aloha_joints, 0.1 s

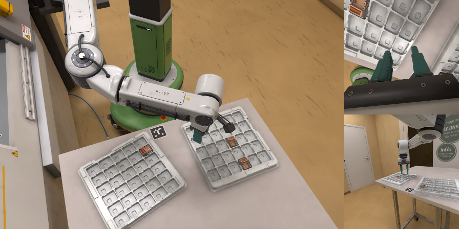R joints -27 72 -92 73 -106 84 19, 537 505 84, 0 0 -100, 99 -13 0, 40. Torso joints 568. Camera 1007 598 856, -53 -23 -82, -40 91 1
[-0.466, 1.265, -1.600, 1.283, -1.857, 1.462, 0.330, 0.42, 0.568]

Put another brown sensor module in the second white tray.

[-0.601, 1.258, -1.555, 1.149, -1.865, 1.462, 0.599, 0.42, 0.568]
